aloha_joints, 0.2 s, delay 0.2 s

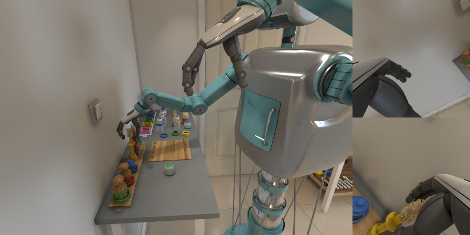R joints 43 21 -17 80 19 -74 14, 622 -281 161, 6 -2 -100, 100 -2 6, 49, tips 15 15 125, 24 79 125, 6 79 125. L joints 107 53 -56 121 86 -110 63, 396 231 492, 0 0 -100, -100 0 0, 96, tips 15 12 123, 21 -106 124, 4 -106 125. Torso joints 412. Base. Camera 550 569 570, -18 -91 -37, -98 22 -5
[1.876, 0.927, -0.985, 2.110, 1.495, -1.912, 1.101, 1.00, 0.015, 0.012, 0.123, 0.021, -0.106, 0.124, 0.004, -0.106, 0.125, 0.755, 0.365, -0.305, 1.398, 0.336, -1.299, 0.236, 0.51, 0.015, 0.015, 0.125, 0.024, 0.079, 0.125, 0.006, 0.079, 0.125, 0.412, 0.000, 0.000, 0.000]

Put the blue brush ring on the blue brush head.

[1.877, 0.925, -0.985, 2.111, 1.496, -1.913, 1.103, 1.00, 0.015, 0.012, 0.123, 0.021, -0.106, 0.124, 0.004, -0.106, 0.125, 0.822, 0.434, -0.248, 1.561, 0.440, -1.521, 0.201, 0.77, 0.015, 0.003, 0.125, 0.024, 0.092, 0.126, 0.006, 0.091, 0.126, 0.412, 0.000, 0.000, 0.000]
